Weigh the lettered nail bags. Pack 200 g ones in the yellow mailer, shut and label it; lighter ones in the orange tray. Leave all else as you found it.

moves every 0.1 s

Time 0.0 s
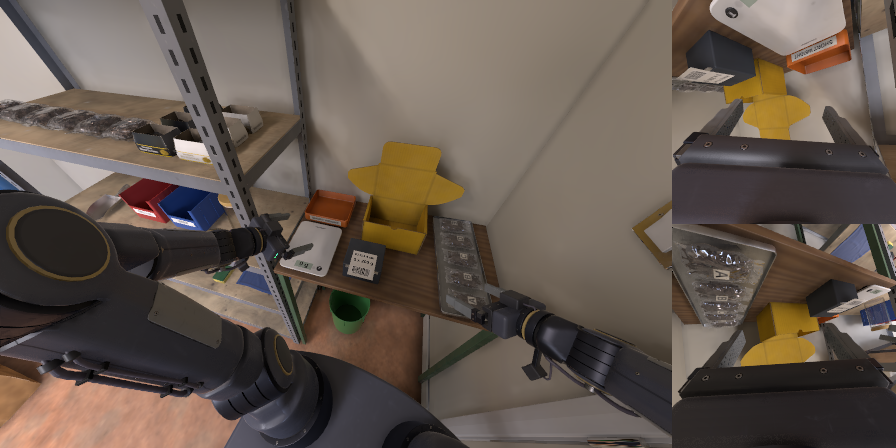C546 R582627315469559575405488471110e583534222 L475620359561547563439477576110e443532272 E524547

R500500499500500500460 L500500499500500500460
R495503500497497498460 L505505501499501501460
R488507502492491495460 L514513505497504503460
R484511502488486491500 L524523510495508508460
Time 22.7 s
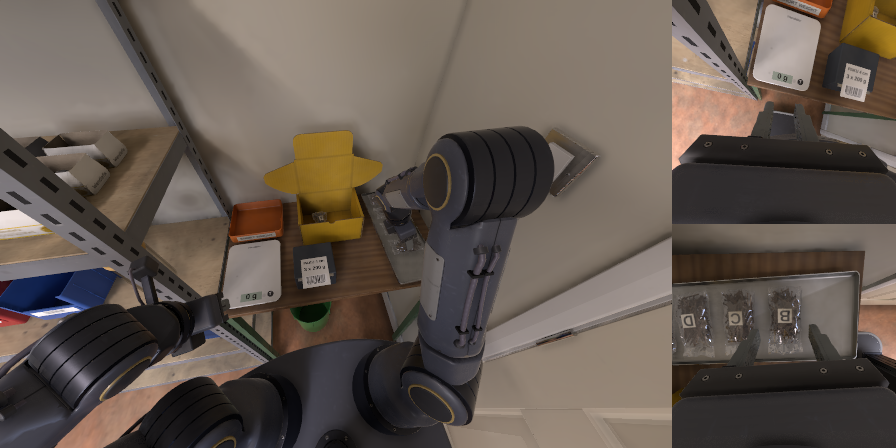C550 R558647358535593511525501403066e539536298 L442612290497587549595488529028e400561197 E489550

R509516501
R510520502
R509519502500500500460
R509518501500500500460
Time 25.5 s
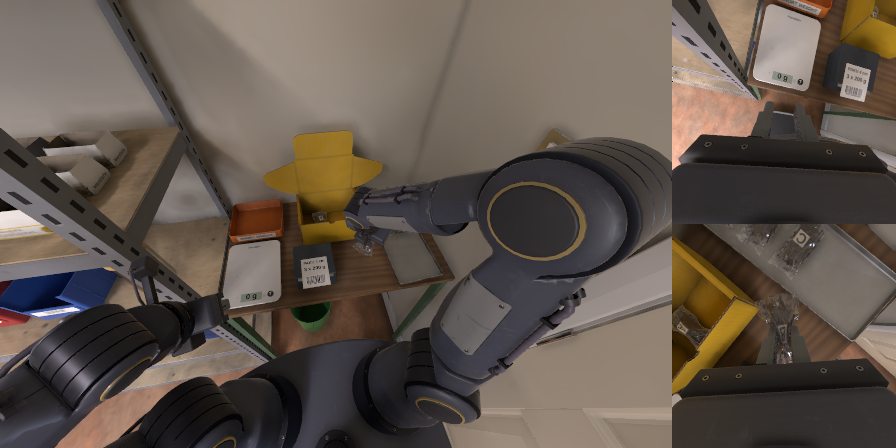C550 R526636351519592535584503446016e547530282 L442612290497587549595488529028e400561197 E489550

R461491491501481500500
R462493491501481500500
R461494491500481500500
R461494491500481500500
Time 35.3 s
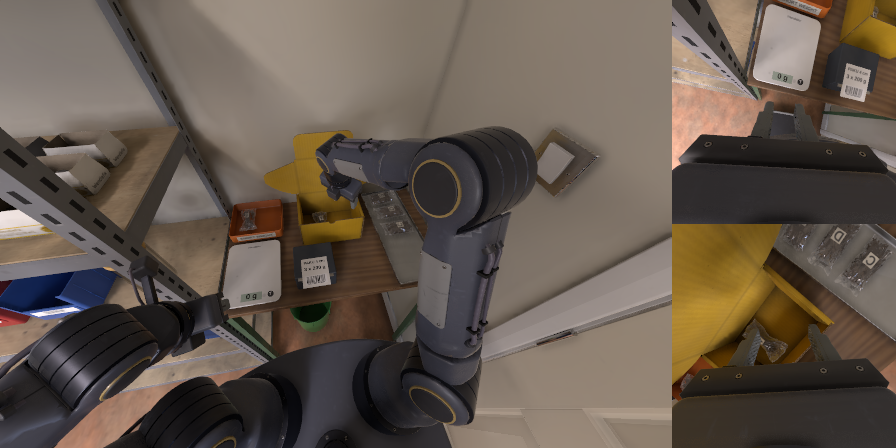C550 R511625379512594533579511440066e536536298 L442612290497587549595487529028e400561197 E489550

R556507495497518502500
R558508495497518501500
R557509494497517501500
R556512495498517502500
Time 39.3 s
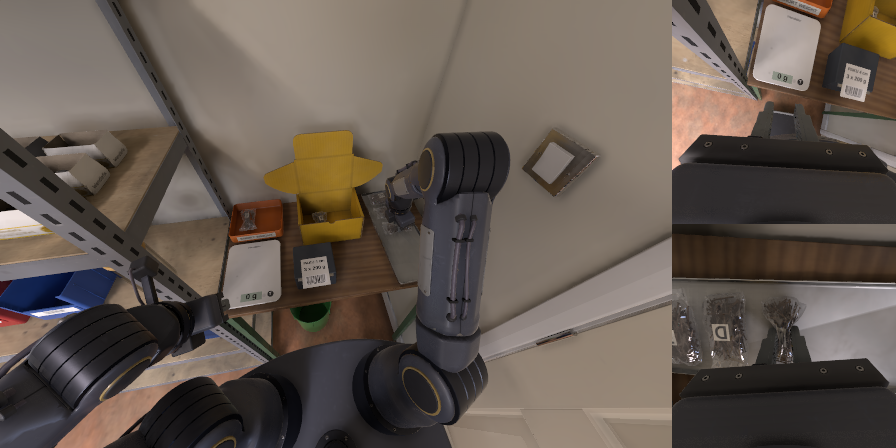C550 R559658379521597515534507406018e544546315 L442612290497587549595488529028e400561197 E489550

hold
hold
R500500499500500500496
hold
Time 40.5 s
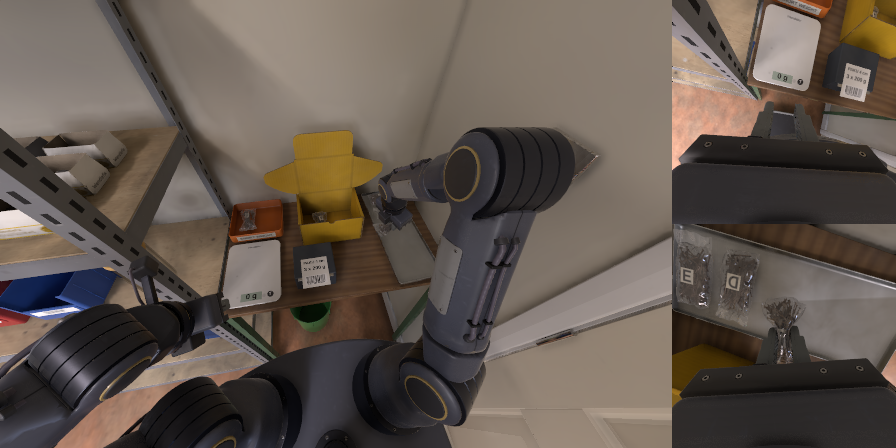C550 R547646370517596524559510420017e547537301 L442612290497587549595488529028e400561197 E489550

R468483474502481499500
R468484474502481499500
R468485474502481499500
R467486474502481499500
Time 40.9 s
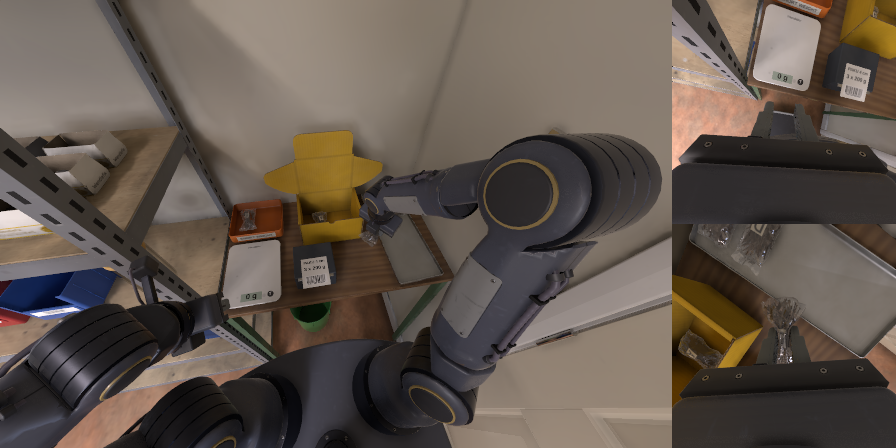C550 R533639359511594531580511441016e550532289 L442612290497587549595488529028e400561197 E489550

R466487474502481499500
R466487476502481499500
R464488477501481499500
R462489478501480499500
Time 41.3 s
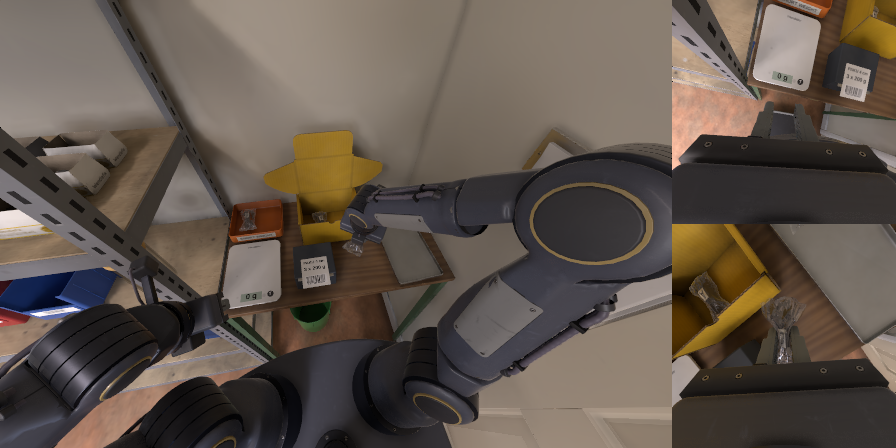C550 R518634349503593536593510466016e554530281 L442612290497587549595488529028e400561197 E489550

R461491480502480499500
R460492483502481500500
R459493484502481500500
R457494485502481499500
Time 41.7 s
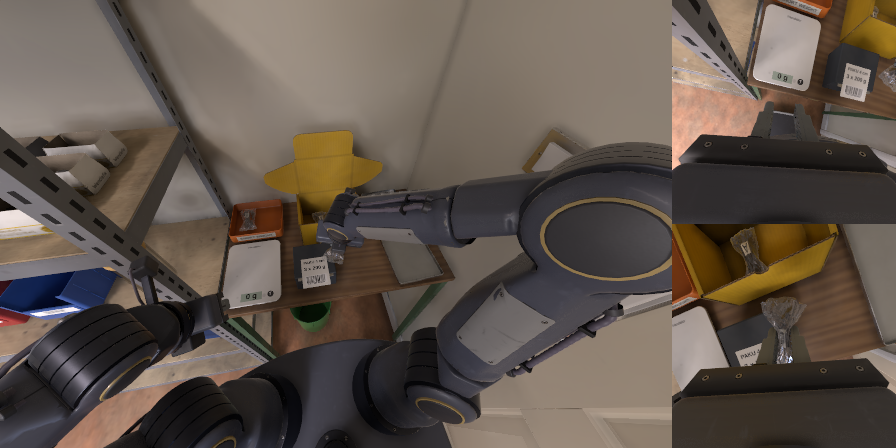C550 R500631342493592538599510494016e553530279 L442612290497587549595488529028e400561197 E489550

R457496487502481499500
R456497490502480499500
R457498492502481499500
R456499493502481500500
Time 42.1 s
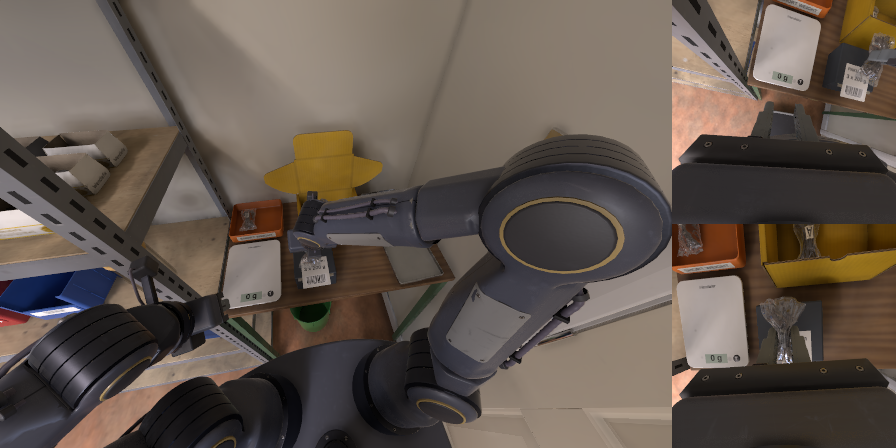C550 R481630338484591538597507523016e545530282 L442612290497587549595488529028e400561197 E489550

R455500493502480500500
R455501494502480499500
R456503496502481499500
R457505496502481500500
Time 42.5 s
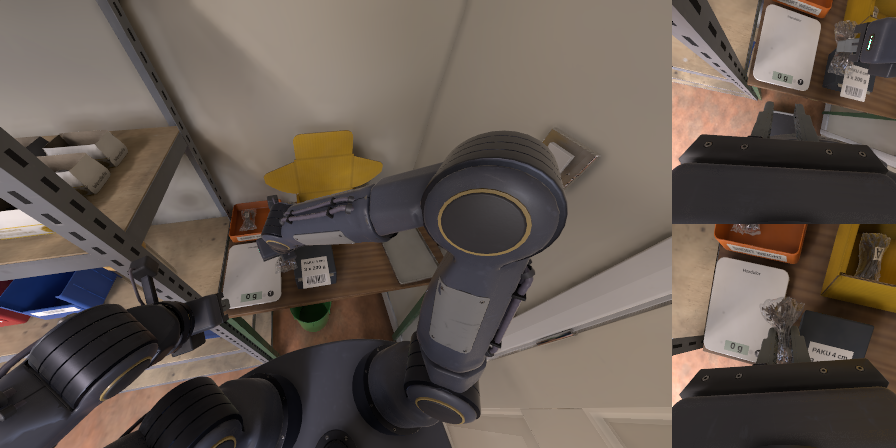C550 R462632336475591534586505550017e535532287 L442612290497587549595488529028e400561197 E489550

R459510496502481500500
R461517497502481500500
R466525499502480499500
R472530500503481499500
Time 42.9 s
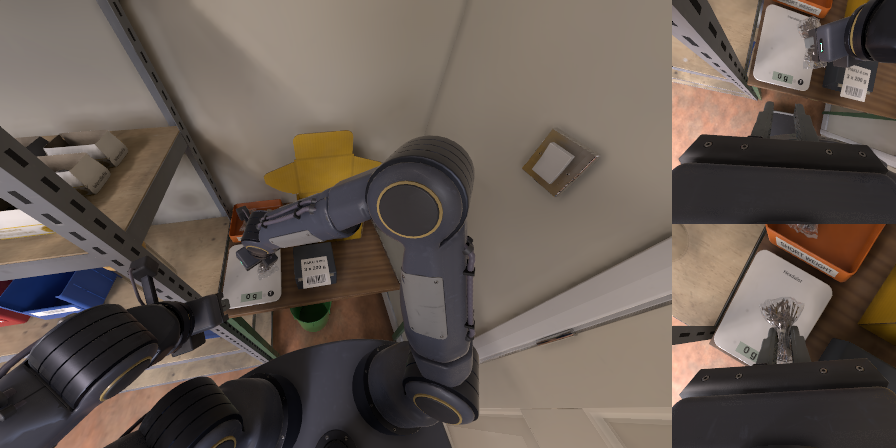C550 R446641335468590528569502573016e524538295 L442612290497587549595488529028e401561197 E489550

R479532501503482500500
R487531502502485500540
R494525503501490500540
R497518502500495500540
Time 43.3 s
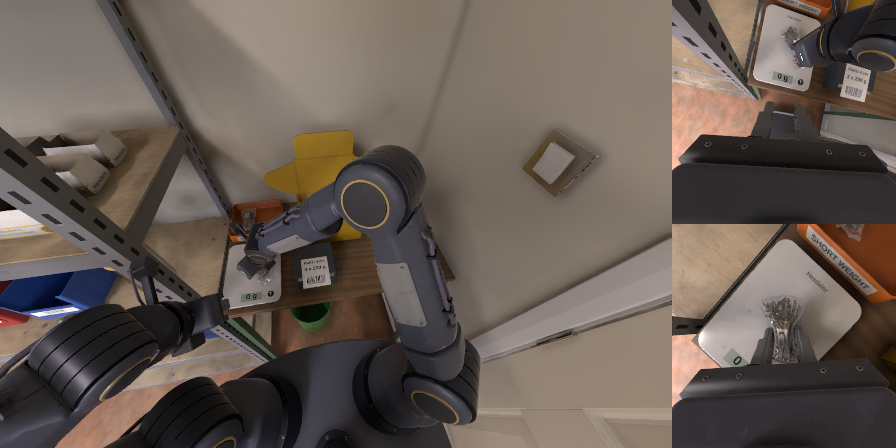C550 R440653336463590524554500584034e516545303 L442612290497587549595487529028e401561197 E489550

R499508500500499501540
R501503499500500500534
hold
R502499500
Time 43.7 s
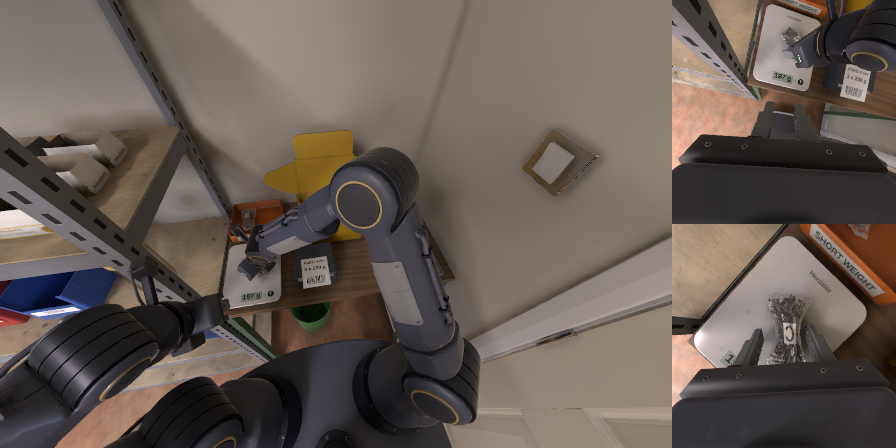C550 R440655336463590524553500585065e514547304 L442612290497587549595487529028e401561197 E489550

hold
hold
hold
hold
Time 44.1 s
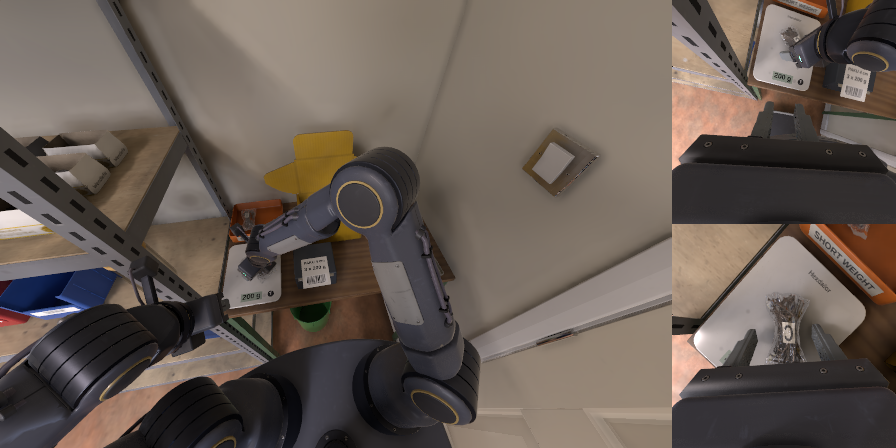C550 R440655336463590524553500585075e514547304 L442612290497587549595487529028e401561197 E489550

hold
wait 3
R502499500
hold
hold
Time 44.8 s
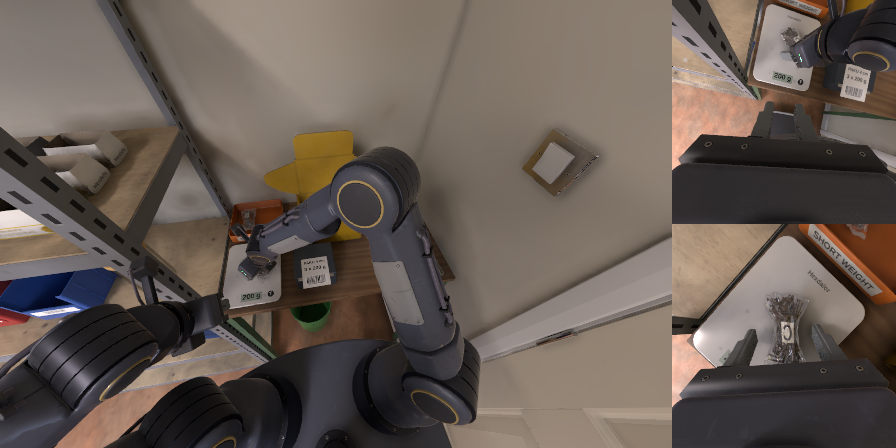C550 R440654336463590524553500585075e515547305 L442612290497587549595487529028e400561197 E489550

hold
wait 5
R501500499500500501460
R501500499500500501460
R501499499500500500460
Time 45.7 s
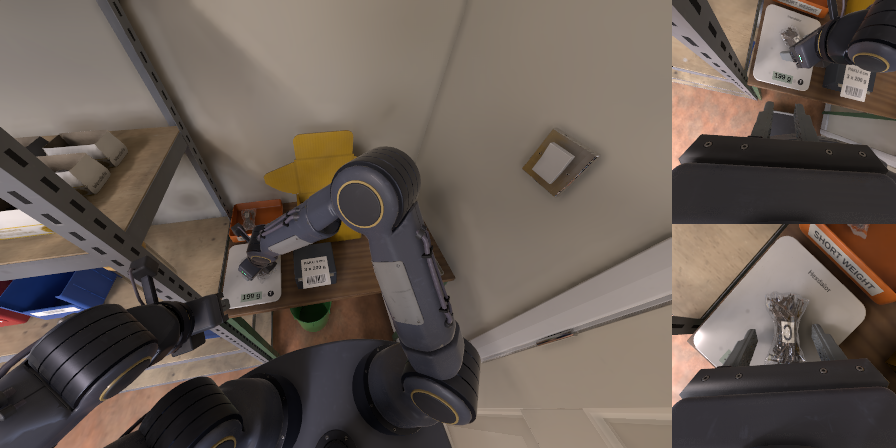C550 R440655336462590523553500585075e515547305 L442612290497587549595487529028e401561197 E489550

hold
R501499500500500500460
R501499500500500500464
hold
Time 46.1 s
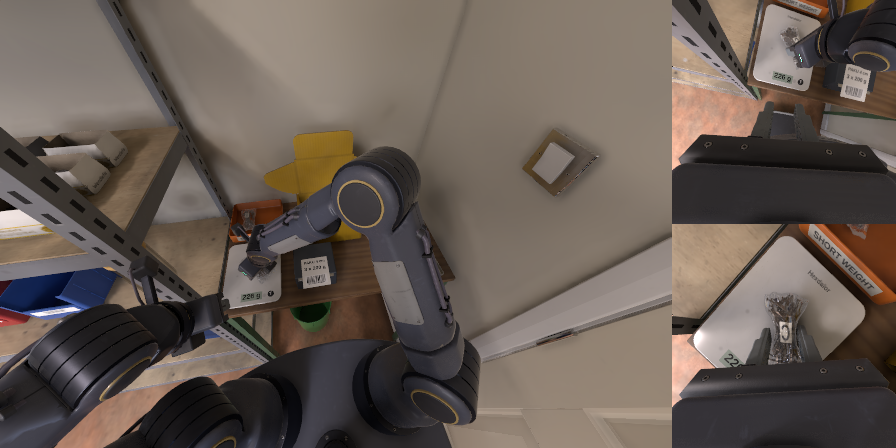C550 R440655336463590523553500585035e515547305 L442612290497587549595487529028e400561197 E489550

hold
hold
hold
hold
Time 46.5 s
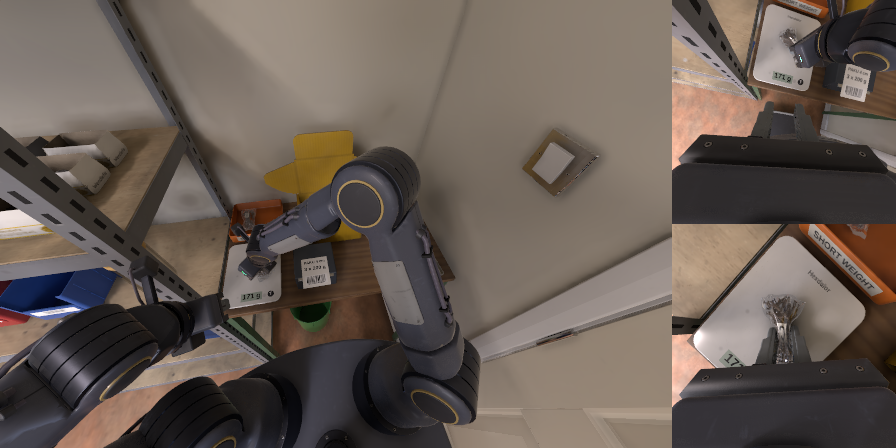C550 R440655336463590523553500585018e515547305 L442612290497587549595487529028e401561197 E489550

R503491500500501500500
R506480501500503500496
R512470511500506499500
R520464522500510499500
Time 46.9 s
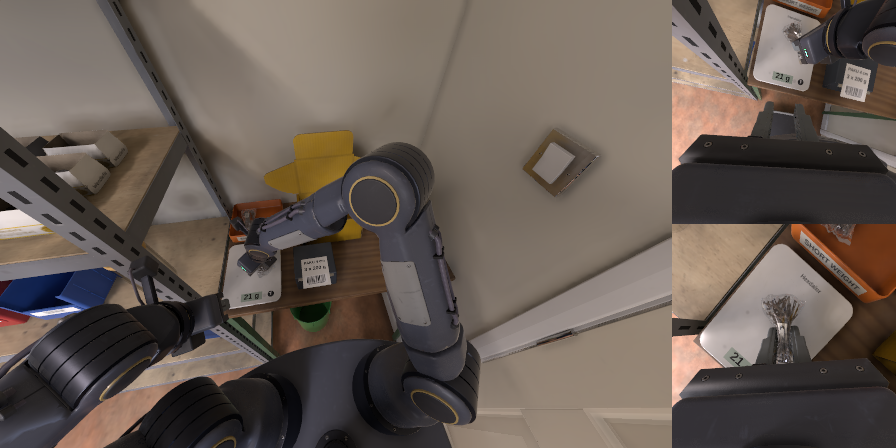C550 R442648338465590525557500582017e519544303 L442612290497587549595487529028e401561197 E489550

R525465531500513498500
R528468536499513498500
R528471538499513498500
R529473538500514498500
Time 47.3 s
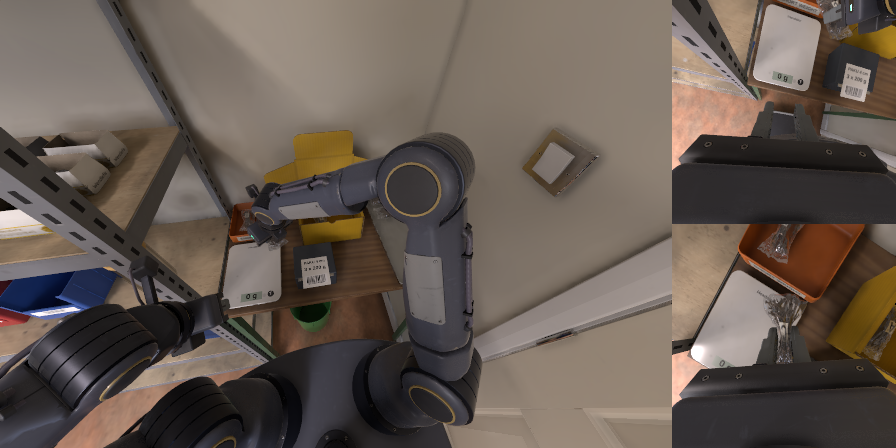C550 R453634353472591530572499570017e529541303 L442612290497587549595487529028e400561197 E489550

R530474537500514497500
R532475537500513497500
R535478537500513498500
R538484534499513498500
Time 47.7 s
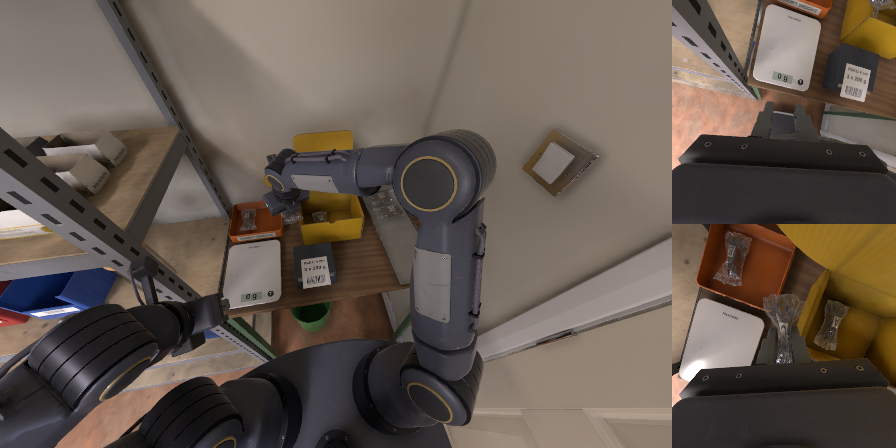C550 R466624369482592534584496555017e534540304 L442612290497587549595487529028e400561197 E489550

R543490531499514498500
R546498526500513498500
R548508519500513497500
R549518513500513497500
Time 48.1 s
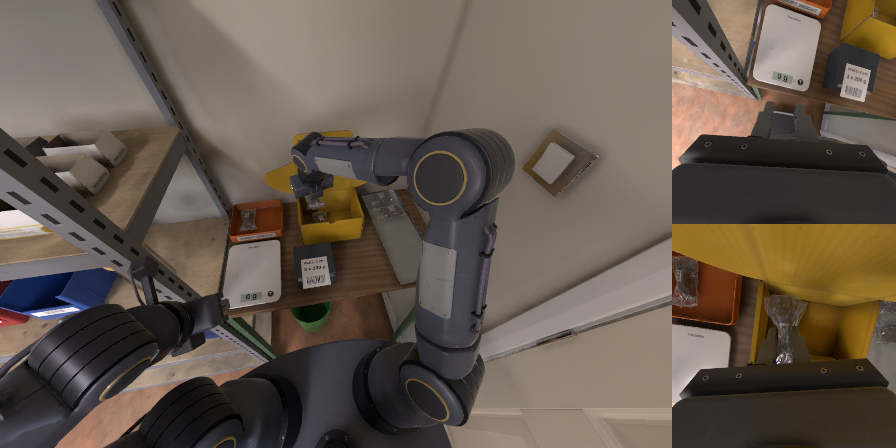C550 R485624381492593535593494537017e539540306 L442612290497587549595487529028e400561197 E489550

R543529508500513498500e507503506
R537537507500513498500
R527543506499513498500
R517545505499512498500
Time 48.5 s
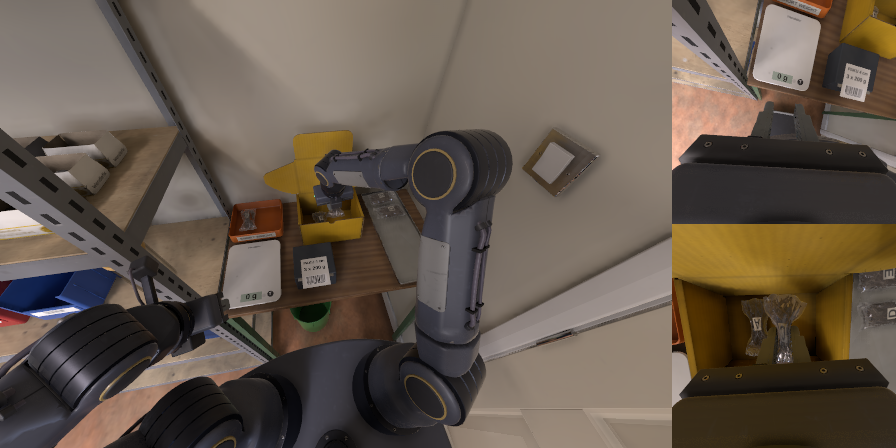C550 R501639384502594535598491519017e538543310 L442612290497587549595488529028e400561197 E489550

R510544503500508498500
R504537503501503499524
R501527502
R500519500500500500530
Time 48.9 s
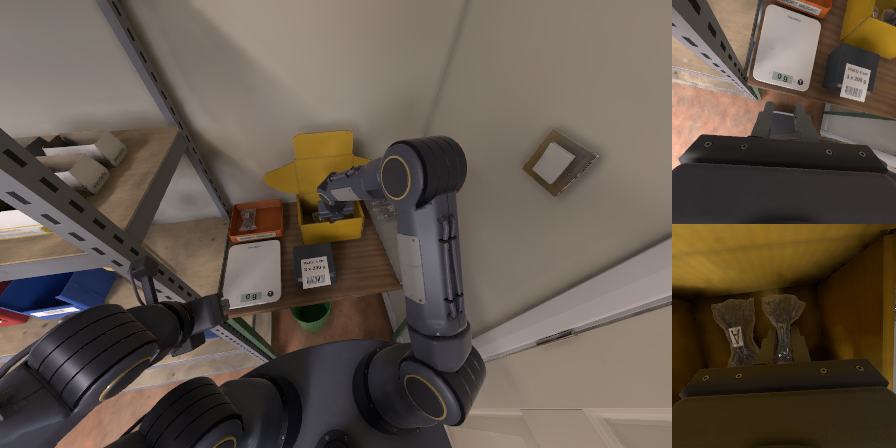C550 R503656386506594535599489511023e531549316 L442612290497587549595488529028e400561197 E489550

R500510499
hold
hold
hold
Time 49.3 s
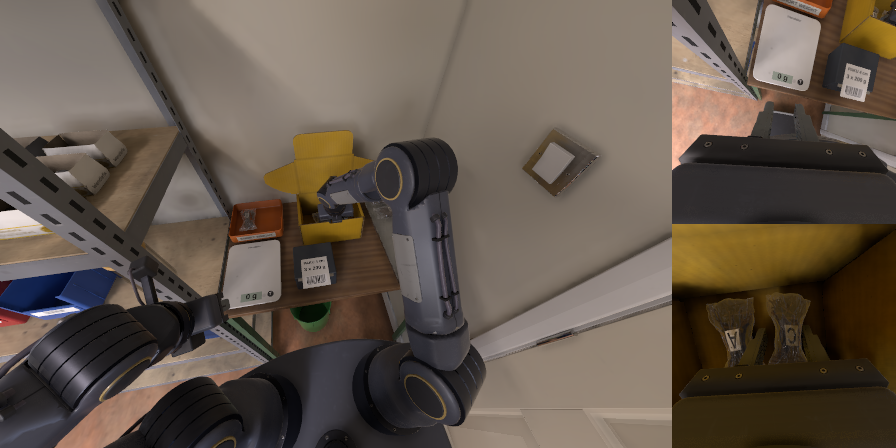C550 R503658386506594535599489511047e530550317 L442612290497587549595488529028e400561197 E489550

hold
hold
R501488499500503501500
R502475498500506501500
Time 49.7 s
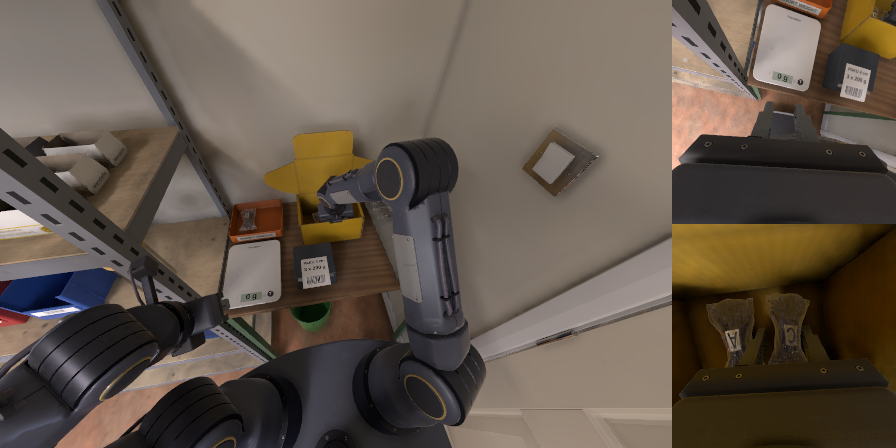C550 R503657386506594534599490510047e531549316 L442612290497587549595488529028e400561197 E489550

R503464497500511502500
R504459496499516503532
R504456495499518504500
R504456494500518504500
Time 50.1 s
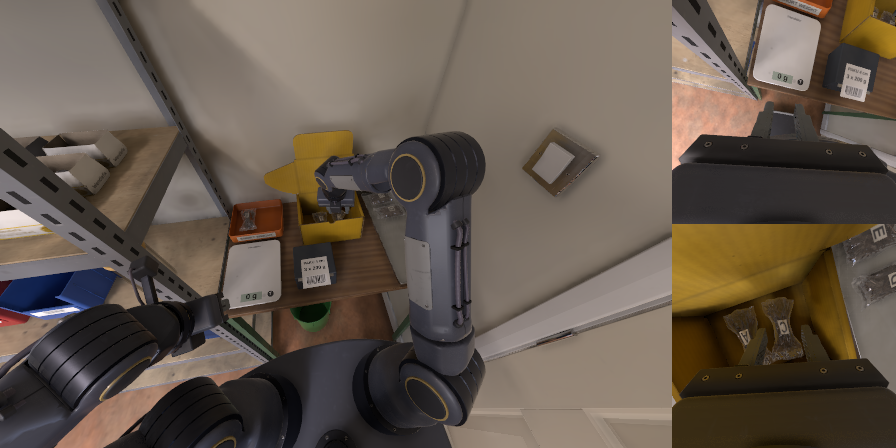C550 R504641385509594532599494489047e534543310 L442612290497587549595488529028e400561197 E489550

R507456494500519503500
R512460495499518503500
R521465495499518503500
R530474495500518503500
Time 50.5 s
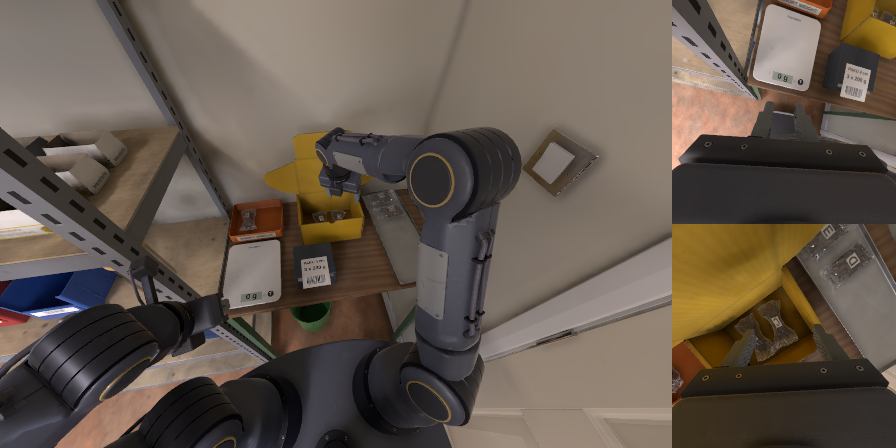C550 R510623383513595528593498463079e538539303 L442612290497587549595488529028e400561197 E489550

R537490496500518503500
R541505498500518504500
R542515500499518504500
R541518503499518503500
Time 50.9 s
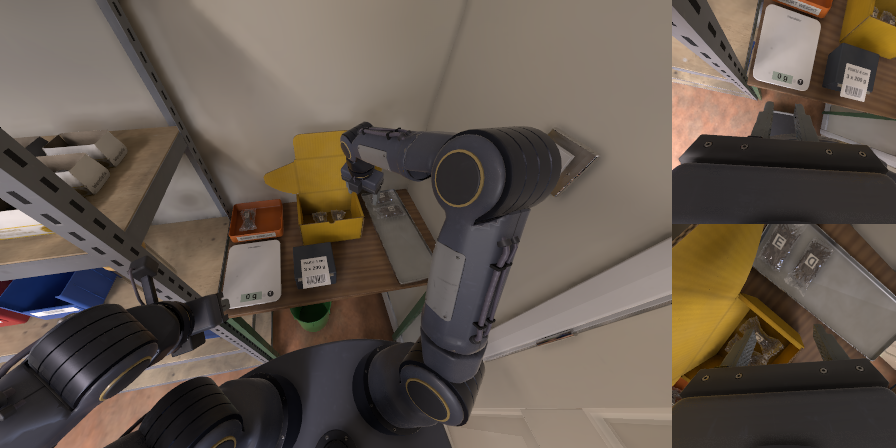C550 R526624382515596524580503440079e544537301 L442612290497587549595488529028e400561197 E489550

R537520507500518503500
R535521510500518503500
R533522514500518503500
R532523518500518503500
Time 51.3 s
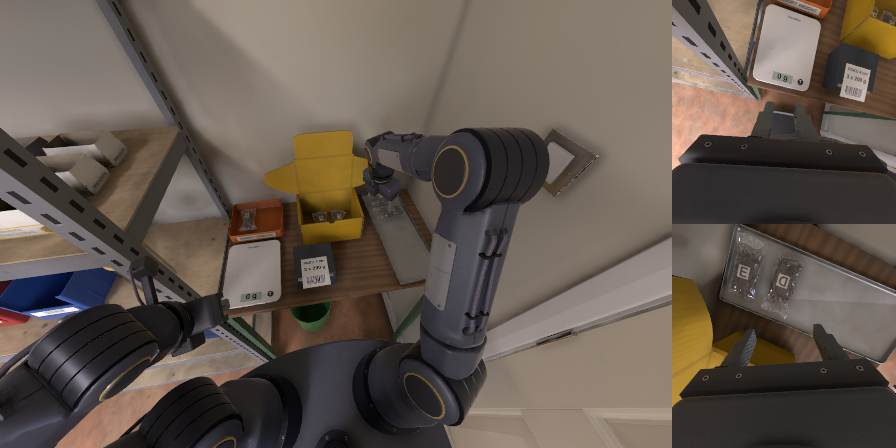C550 R541633386516597519560506421079e545540307 L442612290497587549595488529028e400561197 E489550

R529524521500518503500
R526523520500517503500
R519522514500512503500
R512519508500506502500
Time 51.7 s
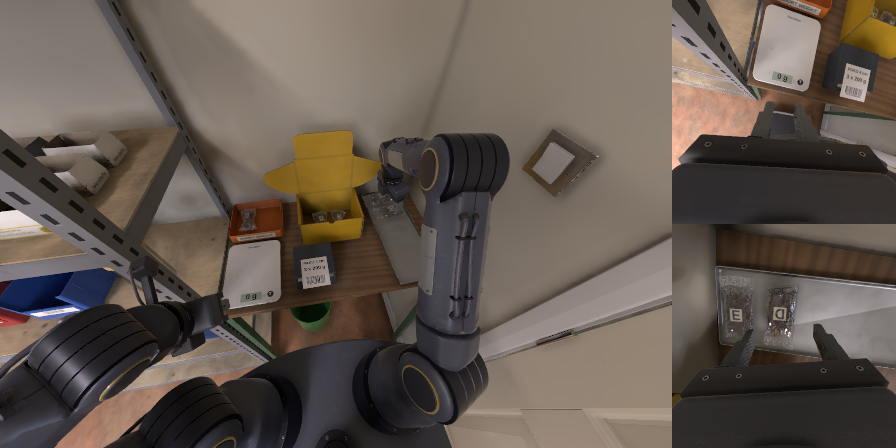C550 R552643394516598515540507408079e545548317 L442612290497587549595488529028e400561197 E489550

R506511503500502500500
hold
hold
hold
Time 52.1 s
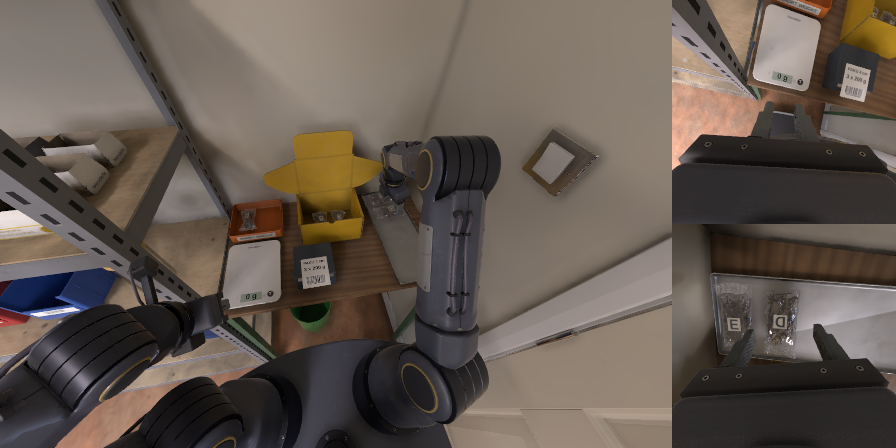C550 R553646395516598514538507408079e545550319 L442612290497587549595488529028e400561197 E489550

hold
hold
R499499499
hold
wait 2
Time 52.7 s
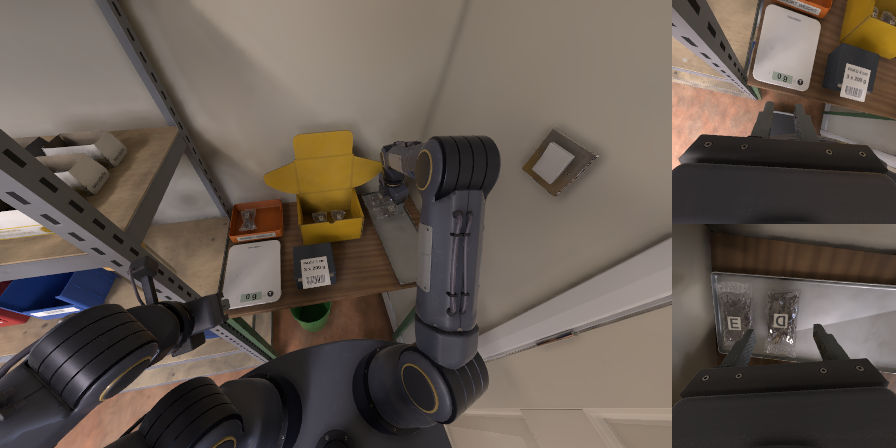C550 R553646395516598514538507408079e545550319 L442612290497587549595488529028e400561197 E489550

R502508500
R504516501
R505520502
R505520502501500500460
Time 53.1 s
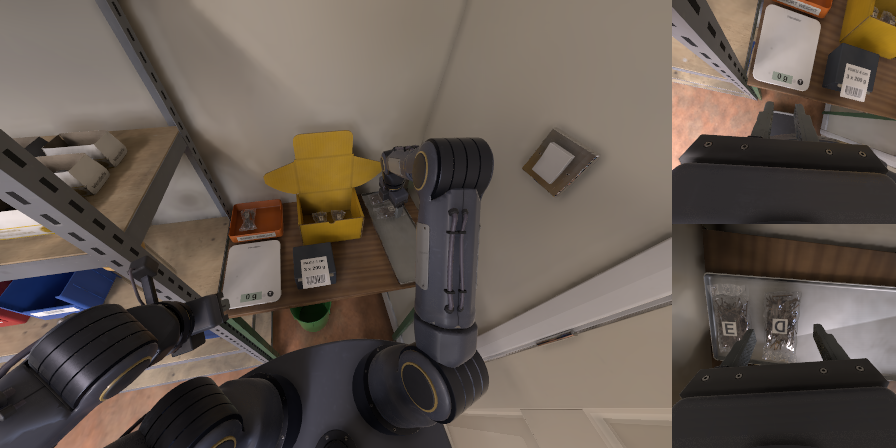C550 R554652396516598514538507408079e545552322 L442612290497587549595488529028e400561197 E489550

R504519501501500500460
R503515501500500500460
R501509501500500500460
R501503499500500500465
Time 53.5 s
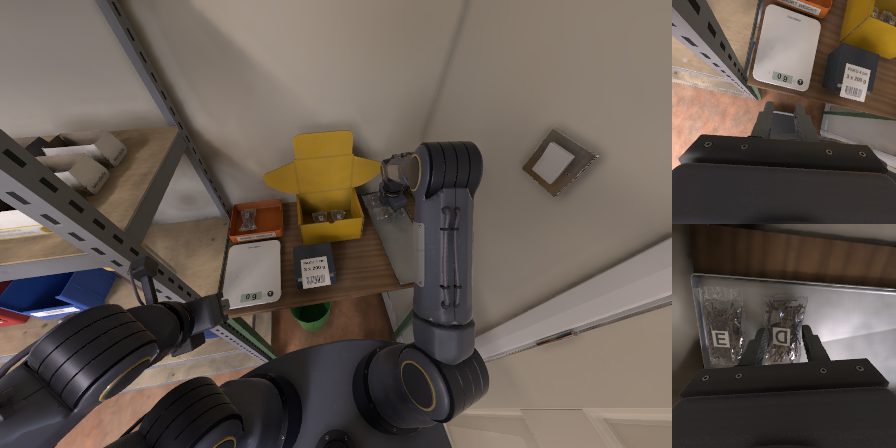C550 R555658397516598515538508408041e545555325 L442612290497587549595488529028e400561197 E489550

hold
R501501498500500500490
R501501499500500500490
R501501499500500500490
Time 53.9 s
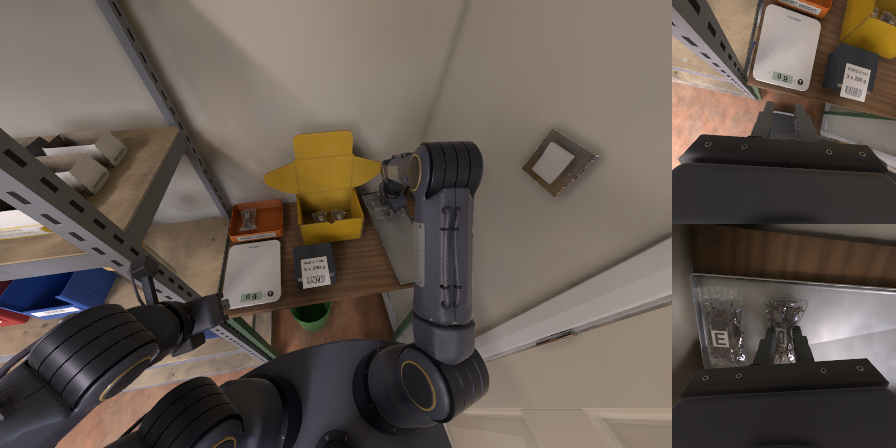C550 R555658397516597515538508408022e545555325 L442612290497587549595488529028e400561197 E489550

R501501499500500500490
R501501499499500500490
R501501498499500500490
R501501499500500500497
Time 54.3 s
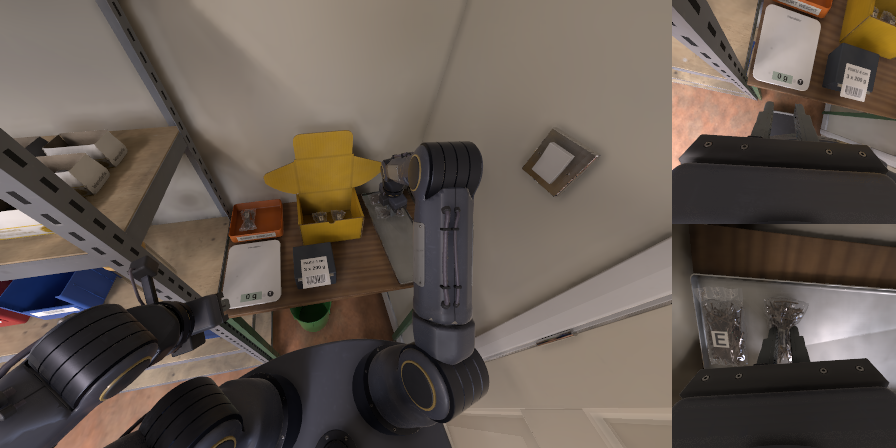C550 R555658397516598515538507408018e545555325 L442612290497587549595488529028e400561197 E489550

hold
R501501499500500500490
hold
R500501499500500501493
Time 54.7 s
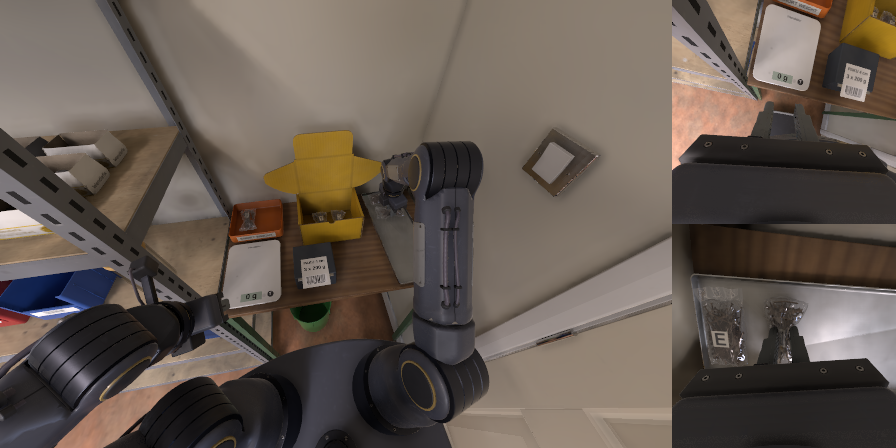C550 R555658397516598515538508408015e545555325 L442612290497587549595488529028e400561197 E489550

R500501499500500501493
R501501499500500500505
hold
hold
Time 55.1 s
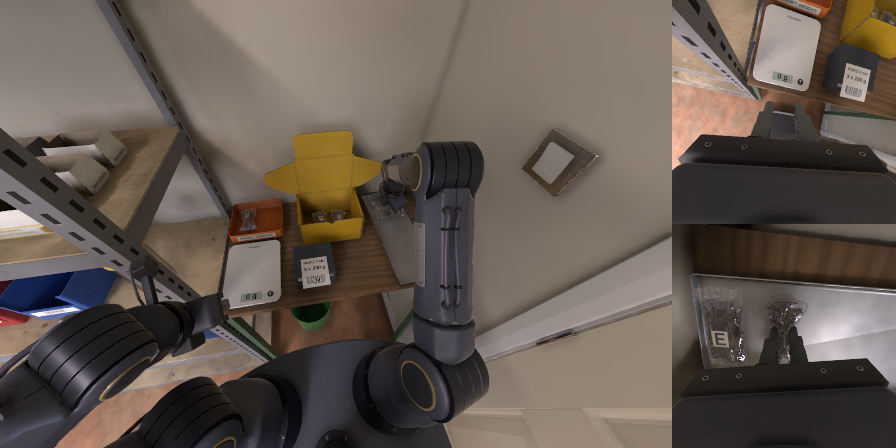C550 R555658397516598515538508408017e545555325 L442612290497587549595488529028e400561197 E489550

R500500499
hold
R501500499
hold
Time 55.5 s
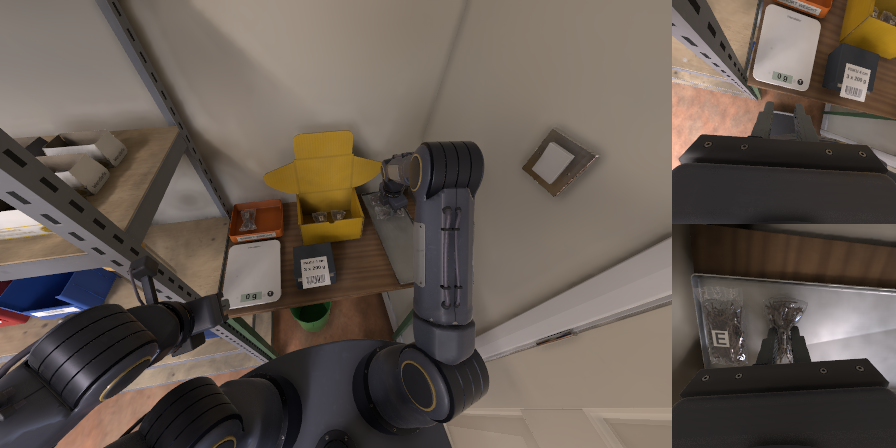C550 R555658397516598515538508408017e545555325 L442612290497587549595488529028e400561197 E489550

hold
R500500499500500500497
hold
hold
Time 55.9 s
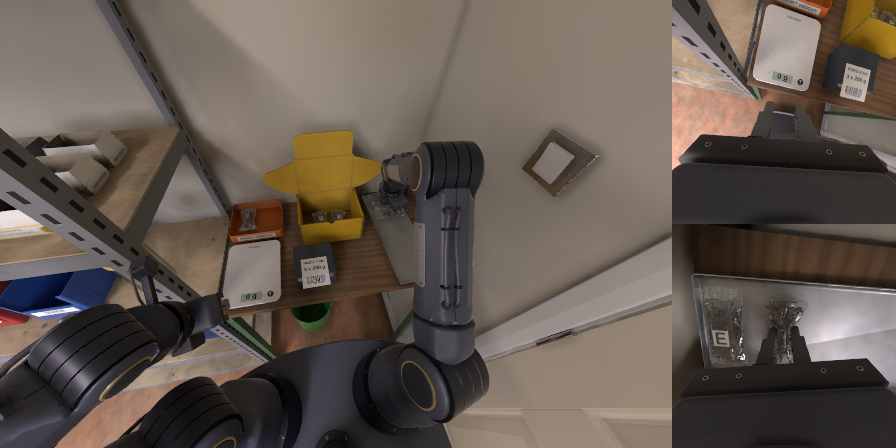C550 R555658397516598515538508408016e545555325 L442612290497587549595488529028e400561197 E489550

hold
hold
hold
R499491497500497500500
R497480492500493500500
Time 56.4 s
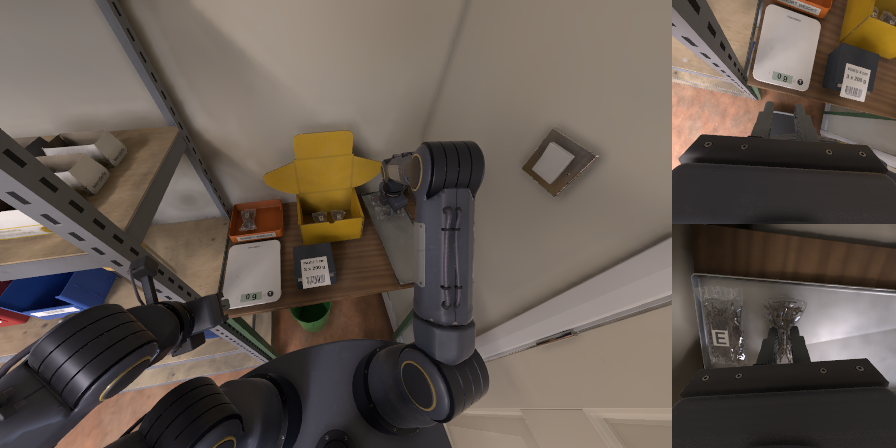C550 R555657397516598515540508409016e545554324 L442612290497587549595488529028e400561197 E489550

R493473479502488499500
R489470467503483499500
R486472459503481499500
R486476457502481499500
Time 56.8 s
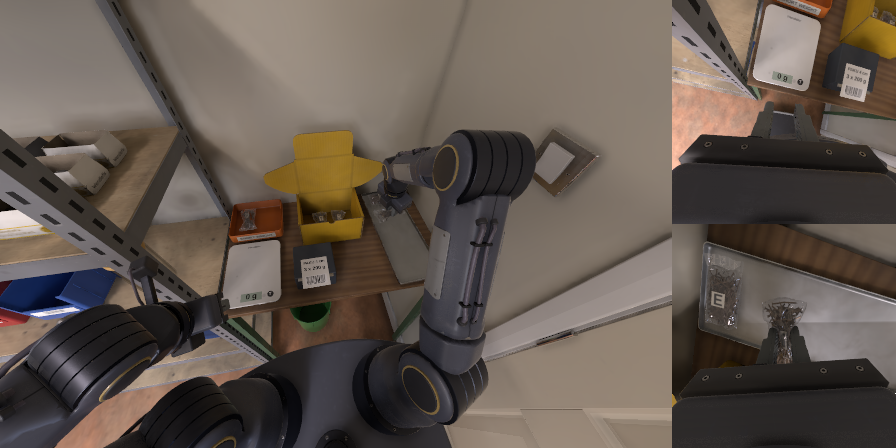C550 R550646385513597522559510420016e549542310 L442612290497587549595488529028e400561197 E489550

R485480457502481499500
R483481457502481499500
R479483458502481499500
R473484461502481499500
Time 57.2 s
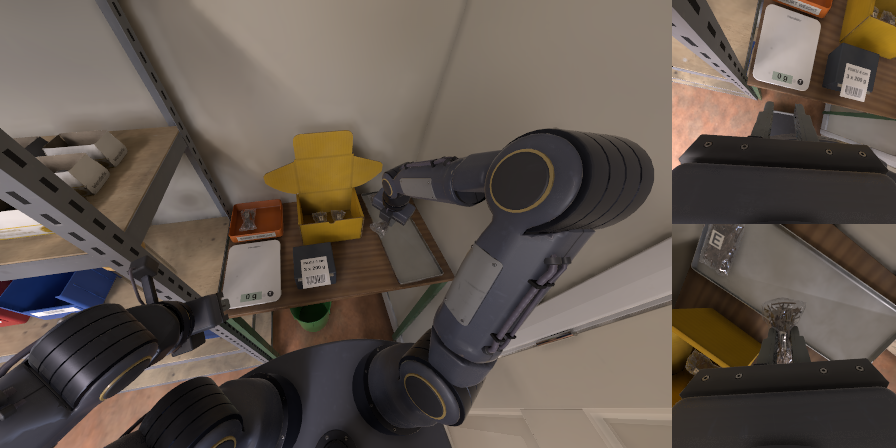C550 R543638367508596528579511440016e556534292 L442612290497587549595488529028e400561197 E489550

R467486465502480499500
R463487469502481499500
R459489472502481499500
R456491476502481499500
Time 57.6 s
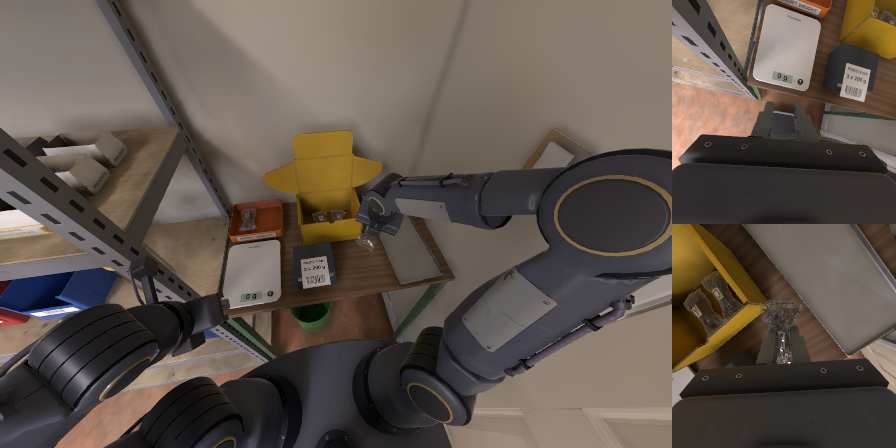C550 R528633354501594533593511465016e561532281 L442612290497587549595488529028e400561197 E489550

R453492479502481499500
R453493482502481500500
R452494484503480500500
R453495486503481499500
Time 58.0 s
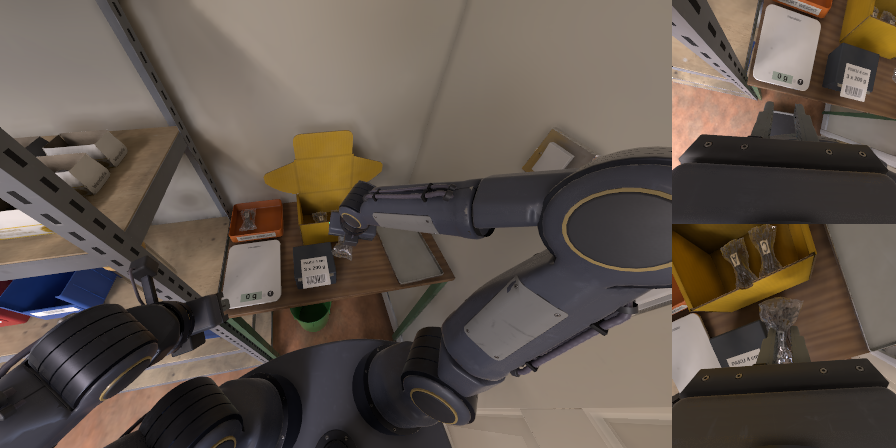C550 R507630346492593535599511494016e559531281 L442612290497587549595488529028e400561197 E489550

R451496488502481499500
R449497489502481500500
R450497490502481500500
R450496489503481500500
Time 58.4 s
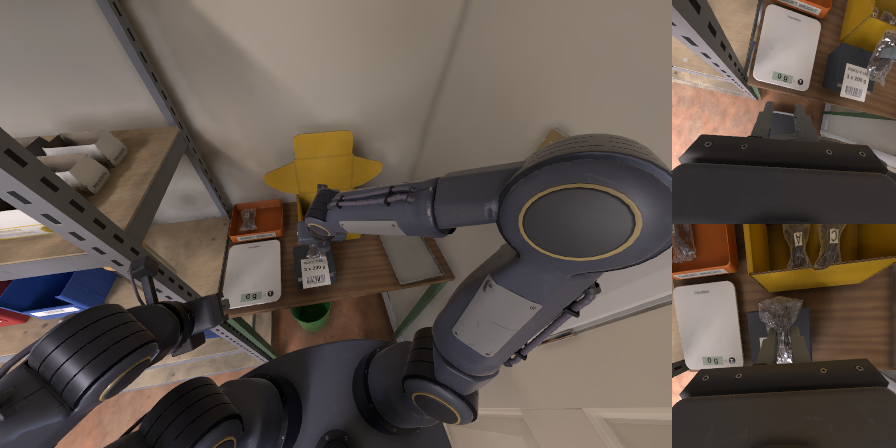C550 R486629341484592535597509522016e550531284 L442612290497587549595488529028e400561197 E489550

R451496489503480499500
R451497490503480499500
R451500490502481500500
R451504490502481500500
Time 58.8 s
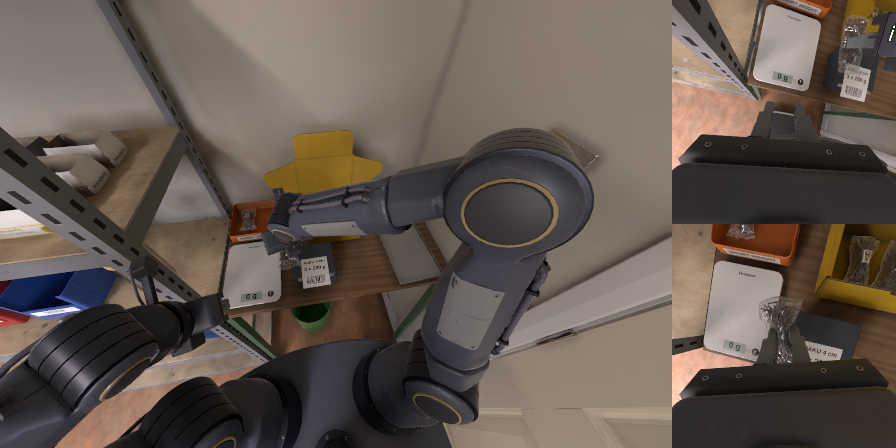C550 R465628337475591533587506549016e539533289 L442612290497587549595488529028e400561197 E489550

R453513492503481499500
R457522495503481499500
R465532498503480500500
R474537500502481500500
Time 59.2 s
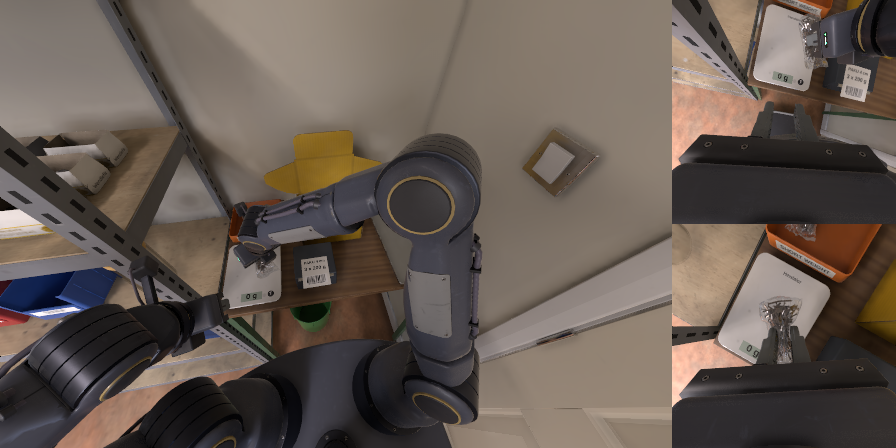C550 R446638335468591528570502572016e525539297 L442612290497587549595488529028e401561197 E489550

R484537502502483500500
R491533502502486500540
R495525502502492500540
R498517502501497501540
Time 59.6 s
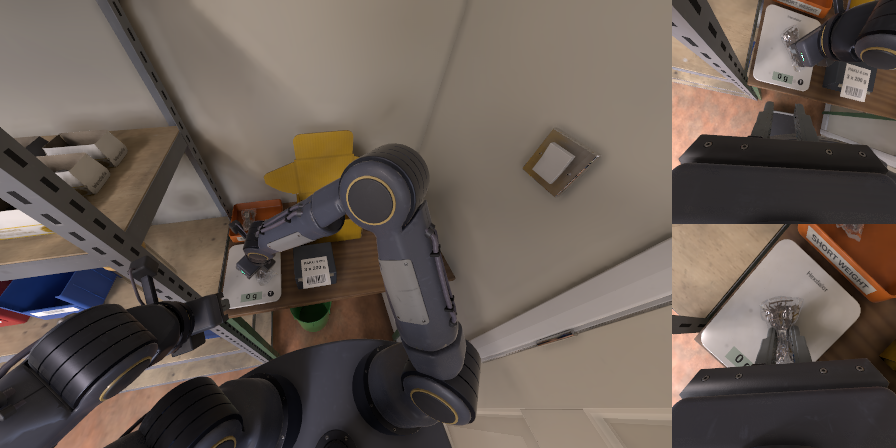C550 R440652335464590523554500584027e516546305 L442612290497587549595488529028e401561197 E489550

R500509501500499501540
R502503500500500500533
hold
hold
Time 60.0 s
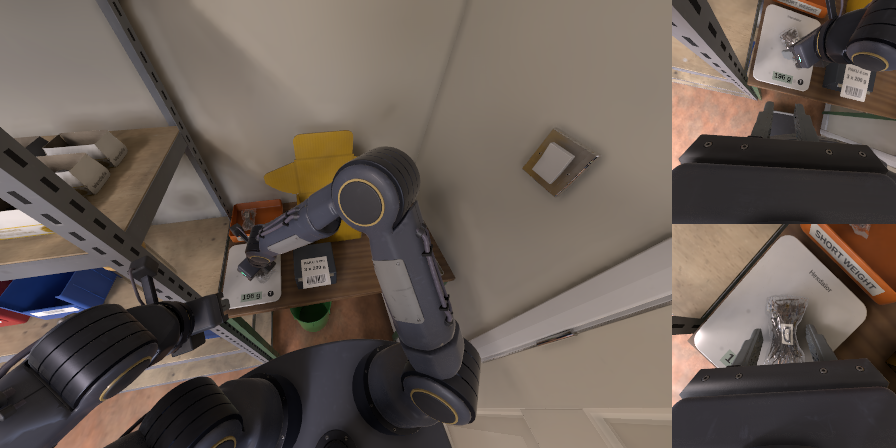C550 R440655336463590523553500585066e515547305 L442612290497587549595487529028e400561197 E489550

hold
hold
hold
hold
